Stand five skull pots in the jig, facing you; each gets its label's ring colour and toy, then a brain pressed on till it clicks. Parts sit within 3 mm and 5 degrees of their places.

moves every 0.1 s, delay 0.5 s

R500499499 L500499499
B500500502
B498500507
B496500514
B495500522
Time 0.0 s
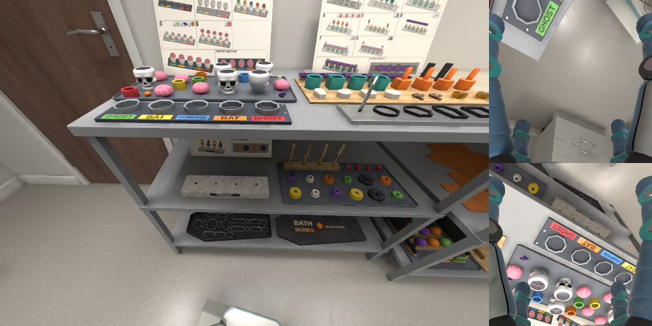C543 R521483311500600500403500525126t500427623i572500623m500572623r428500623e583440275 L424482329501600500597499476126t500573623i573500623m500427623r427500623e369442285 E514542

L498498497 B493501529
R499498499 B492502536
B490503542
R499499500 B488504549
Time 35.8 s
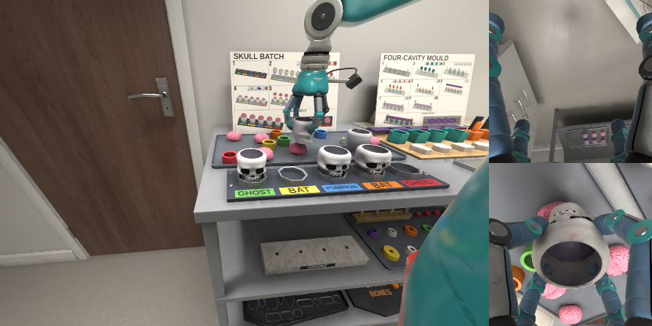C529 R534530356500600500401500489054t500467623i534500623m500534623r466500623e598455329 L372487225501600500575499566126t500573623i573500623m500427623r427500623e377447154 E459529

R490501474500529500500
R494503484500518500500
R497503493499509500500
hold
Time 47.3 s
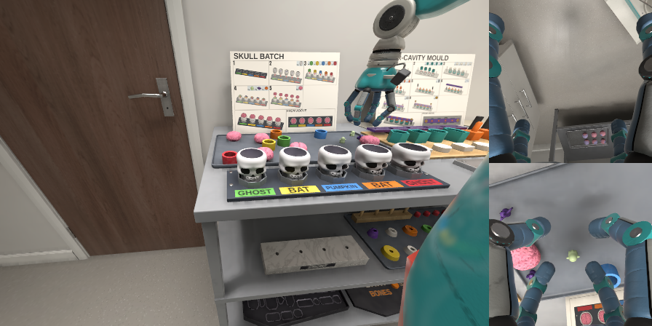C529 R578529368500600499443501582047t500469623i529500623m500529622r470500622e612446311 L372487225501600500575499566126t500573623i573500623m500427623r427500623e377447154 E459529

R499508509
hold
hold
hold
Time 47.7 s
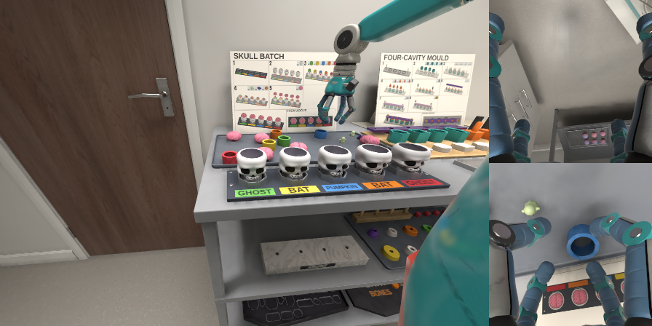C529 R569537393500600499442501582049t500469623i531500623m500531623r469500623e595462332 L372487225501600500575499566126t500573623i573500623m500427623r427500623e377447154 E459529

R500501499
R500505499
R500510499
R501513499
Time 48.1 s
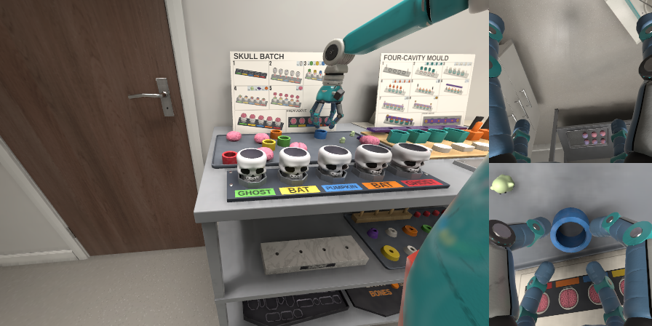C529 R568540397500600500442501582049t500469623i531500623m500531623r469500623e593464334 L372487225501600500575499566126t500573623i573500623m500427623r427500623e377447154 E459529

R500511499
R500506499t500505500i495500500m500496500r505500500
R501502499t500504499i495500499m500496499r505500499
Rt500508497i489500496m500489496r512500496
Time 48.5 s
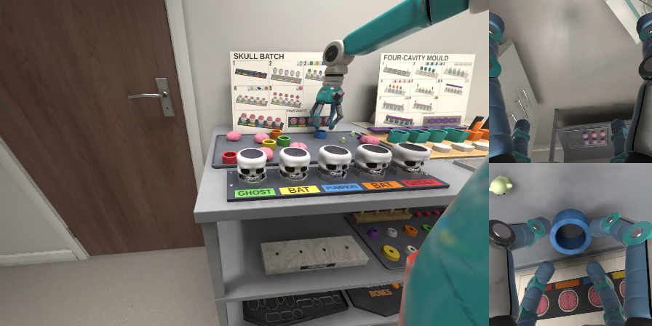C529 R568541397500600500442500582049t500469623i531500623m500531623r469500623e593464334 L372487225501600500575499566126t500573623i573500623m500427623r427500623e377447154 E459529

Rt500502499i498500499m500498499r503500499
R500497499t500506499i492500498m500492498r508500498
R500489499t500510497i485500495m500486496r515500495
R499478496t500513495i481500492m500482493r519500492
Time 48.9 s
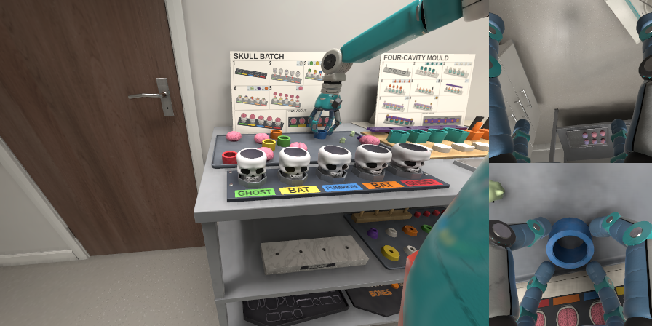C529 R568546397500600500442500582048t500470624i530500623m500531623r469500623e592467334 L372487225501600500575499566126t500573623i573500623m500427623r427500623e377447154 E459529

R496464485t500511496i484500494m500484494r516500493
R491455471t500508497i488500496m500488496r513500495
R486463454t500506498i490500497m500491497r510500497
R481477442t500505498i492500497m500493497r508500497
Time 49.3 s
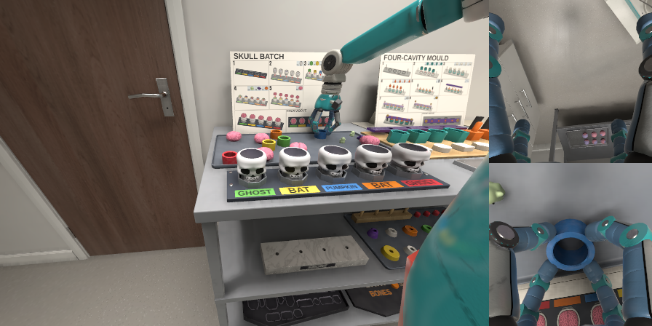C529 R568546397501600500442500582039t500474622i526500622m500526622r474500622e592467334 L372487225501600500575499566126t500573623i573500623m500427623r427500623e377447154 E459529

R478489436t500504499i493500498m500494498r506500498
R478496434t500503499i495500498m500495499r505500498
R478499433m500496499
R478500434t500503499i496500499r505500499
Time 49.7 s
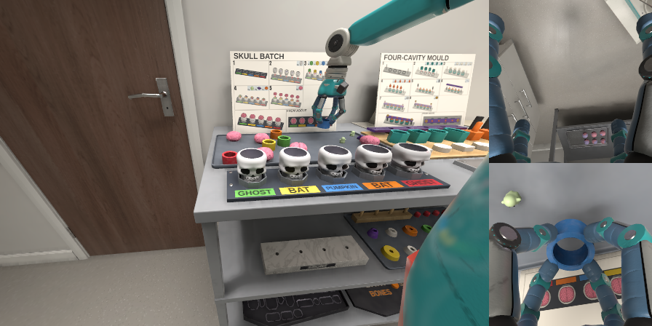C529 R565533390500600500443500582036t500476622i524500622m500525622r475500622e598459329 L372487225501600500575499566126t500573623i573500623m500427623r427500623e377447154 E459529

R479500437t500502499m500496499r504500499
R481499443500500500500
R487499458m500497499
R492499473
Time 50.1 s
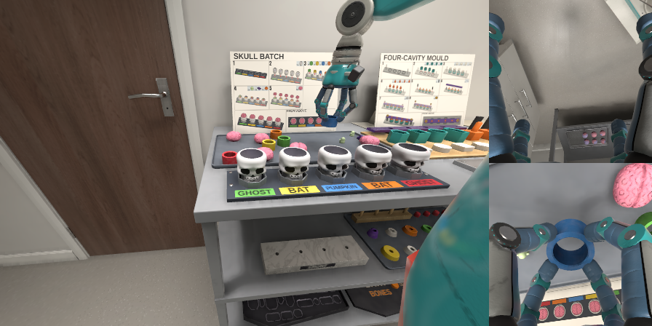C529 R556527364501600500443500582037t500475623i525500622m500525622r475500622e607450318 L372487225501600500575499566126t500573623i573500623m500427623r427500623e377447155 E459529

R496499487t500503499i495500498m500495498r505500498
Rt500504499i494500498r506500498
hold
Ri493500498m500494498r507500498
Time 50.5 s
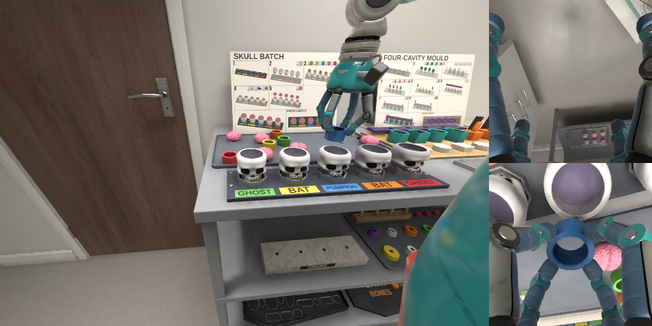C529 R547527337500600501443500582038t500475623i525500623m500526622r474500623e610447314 L372487225501600500575499566126t500573623i573500623m500427623r427500623e377447155 E459529

R500500500
R500503499i494500498r506500498
R501507499t500503499i495500498m500495499
R501510499m500496499r505500498
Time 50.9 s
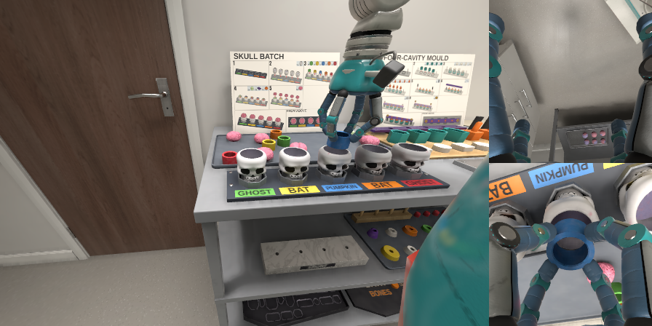C529 R544527330500600501443500582037t500475623i525500622m500525622r475500623e610447314 L372487225501600500575499566126t500573623i573500623m500427623r427500623e377447155 E459529

R500510499500500501500
R500507499
R501503500t500502499i497500499m500497499r503500499
R500501500t500501500i499500500m500499500r501500500
Rt500499500i501500500m500501500r499500500
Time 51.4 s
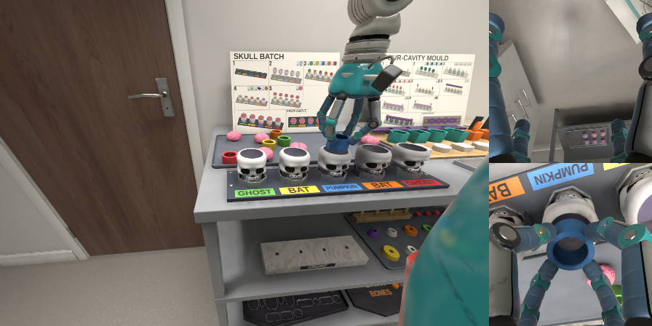C529 R545529330500600500443500582037t500475623i525500622m500525622r475500623e609447315 L372487225501600500575499566126t500573623i573500623m500427623r427500623e377447154 E459529

R500500499t500498500i502500500m500502500r498500500
Rt500496500i503500500m500503500r497500500
Ri503500500m500503500r497500500
Rt500497500i503500500r497500500
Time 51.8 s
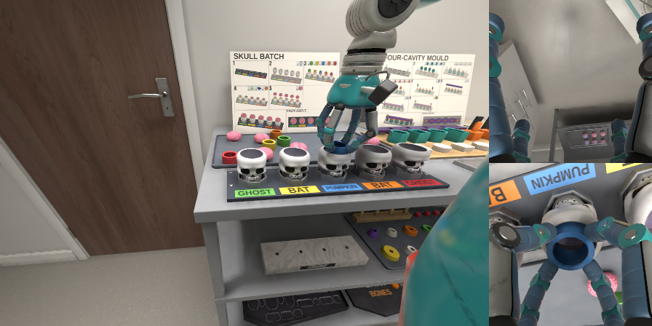C529 R545533330500600500443500582038t500475623i525500622m500526622r475500622e609448316 L372487225501600500575499566126t500573623i573500623m500427623r427500623e377447154 E459529

Rm500502500
Rt500499500i502500500
R500497500t500499500r499500500
R497492501m500501500
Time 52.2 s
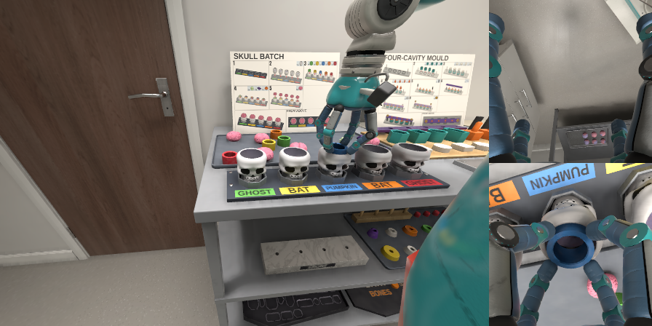C529 R544533329500600500443500582043t500472623i528500623m500528623r472500623e609449316 L372487225501600500575499566126t500573623i573500623m500427623r427500623e377447154 E459529

R490487503500499500500
R474490508500497500500
R458495513500495500500
R445498518500494500500e456523543
R438499520500494500500e445522542
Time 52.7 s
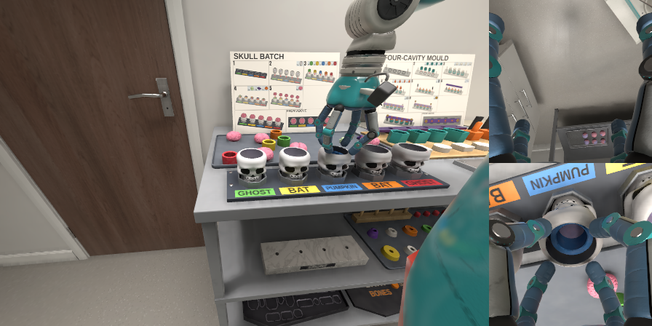C529 R544533330500600500443500582048t500470623i530500623m500530623r470500623e609448316 L372487225501600500575499566126t500573623i573500623m500427623r427500623e377447155 E459529

R434499521500493500500e439522537
R436503520500494500500e441520528
R439513519501494500500
R444522517501494500500
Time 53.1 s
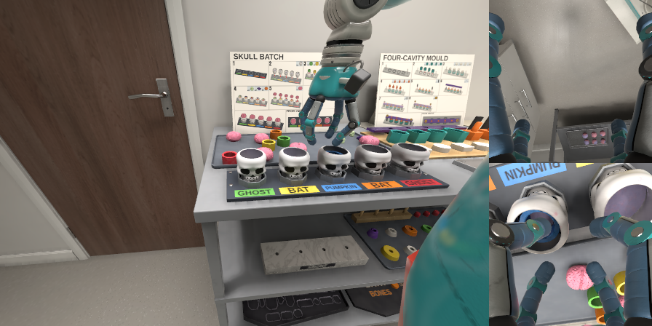C529 R533529333500600500439500579049t500469623i531500623m500531623r469500623e602454325 L372487225501600500575499566126t500573623i573500623m500427623r427500623e377447155 E459529

R459522513500495501500
R476518508
R490509503501499501500
hold
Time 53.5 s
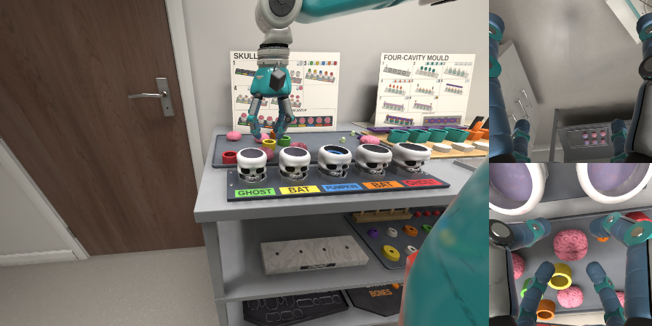C529 R506530342500600499432501573049t500469623i531500623m500531623r469500623e576462341 L372487225501600500575499566126t500573623i573500623m500427623r427500623e377447154 E459529

R500499499
hold
hold
R501502499500499500500
